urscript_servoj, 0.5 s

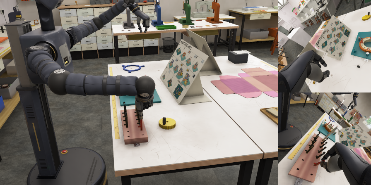R joints 85 57 -85 55 129 -93 -96, 551 -402 103, 0 9 -100, -8 99 9, 0, tips 15 38 124, 16 53 126, 7 44 66, -9 40 59, -21 40 54. L joints 103 68 -71 90 96 -84 -1, 546 375 317, 0 0 -100, -91 42 0, 5, tips 16 -32 124, 16 -61 125, 6 -44 74, -9 -40 65, -21 -39 59. Torso joints 633. Base. Camera 597 -1322 629, -5 91 -41, 100 4 -3
servoj([1.4788, 0.9970, -1.4864, 0.9666, 2.2549, -1.6259, -1.6700]) # right
rq_move(255) # right
set_thumb([0.015, 0.038, 0.124]) # right
set_index([0.016, 0.053, 0.126]) # right
set_middle([0.007, 0.044, 0.066]) # right
set_ring([-0.009, 0.040, 0.059]) # right
set_little([-0.021, 0.040, 0.054]) # right
servoj([1.8000, 1.1840, -1.2437, 1.5651, 1.6739, -1.4605, -0.0099]) # left
rq_move(241) # left
set_thumb([0.016, -0.032, 0.124]) # left
set_index([0.016, -0.061, 0.125]) # left
set_middle([0.006, -0.044, 0.074]) # left
set_ring([-0.009, -0.040, 0.065]) # left
set_little([-0.021, -0.039, 0.059]) # left
set_torso([0.633])
set_base([0.000, 0.000, 0.0000])

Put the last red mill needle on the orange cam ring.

servoj([1.6579, 1.1211, -1.4539, 1.1987, 2.2686, -1.6580, -1.3813]) # right
rq_move(254) # right
set_thumb([0.016, 0.046, 0.122]) # right
set_index([0.017, 0.046, 0.123]) # right
set_middle([0.007, 0.045, 0.065]) # right
set_ring([-0.010, 0.042, 0.057]) # right
set_little([-0.021, 0.041, 0.052]) # right
servoj([1.8031, 1.1836, -1.2425, 1.5657, 1.6742, -1.4639, -0.0082]) # left
rq_move(242) # left
set_torso([0.632])
set_base([0.000, 0.000, 0.0004])
